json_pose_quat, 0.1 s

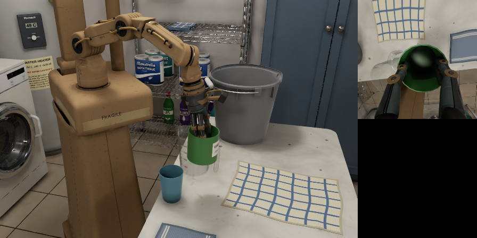R 492 192 231, 15 19 -97, 62 -78 -6, 54, tips 0 -26 131, 10 43 130, -10 43 130. Camera 1192 -298 693, -78 45 -44, 50 86 -1
{"arm": {"position": [0.492, 0.192, 0.231], "rotation": [0.066, -0.938, -0.323, -0.105], "gripper": 0.054, "thumb": [0.000, -0.026, 0.131], "index": [0.010, 0.043, 0.130], "middle": [-0.010, 0.043, 0.130]}}

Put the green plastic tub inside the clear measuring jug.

{"arm": {"position": [0.451, 0.210, 0.251], "rotation": [0.075, -0.918, -0.379, -0.092], "gripper": 0.099, "thumb": [0.000, -0.052, 0.127], "index": [0.010, 0.064, 0.123], "middle": [-0.010, 0.060, 0.125]}}
